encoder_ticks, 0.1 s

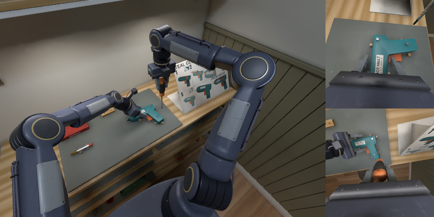R joints 39 31 62 79 -46 93 -157, 490 -295 1050, 0 0 -100, -3 -100 0, 33. L joints -17 72 19 62 -6 39 120, 560 -199 844, 4 -60 -80, -100 -6 0, 64. Torso joints 477. Base. Camera 41 -41 1487, 56 -33 -76, -50 -87 0
2497,2405,2749,2946,1525,3101,259,33,1850,2863,2267,2756,1980,2486,3411,64,477,0,0,2048

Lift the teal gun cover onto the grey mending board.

2497,2405,2749,2946,1525,3101,259,0,1850,2863,2267,2756,1980,2487,3412,24,477,0,0,2048
